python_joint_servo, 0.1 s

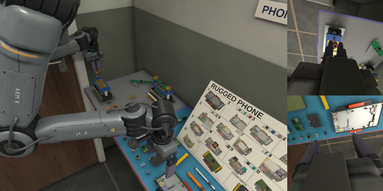R joints -29 -9 17 124 7 -94 -27, 240 -330 925, 0 0 -100, 0 -100 0, 94. L joints -25 -2 13 123 23 -99 54, 266 347 943, 0 0 -100, 100 0 0, 15. Torso joints 606. Base. Camera 0 -640 1497, 40 69 -60, 86 -51 -2
right.servo_j([-0.510, -0.165, 0.300, 2.171, 0.124, -1.637, -0.464])
right.gripper.move(0.094)
left.servo_j([-0.434, -0.038, 0.225, 2.150, 0.406, -1.728, 0.947])
left.gripper.move(0.015)
torso.move(0.606)
base.move(0.000, 0.000, 0.000)

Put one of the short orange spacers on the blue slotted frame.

right.servo_j([-0.511, -0.164, 0.299, 2.172, 0.124, -1.639, -0.463])
left.servo_j([-0.440, -0.038, 0.226, 2.155, 0.411, -1.729, 0.942])
left.gripper.move(0.012)
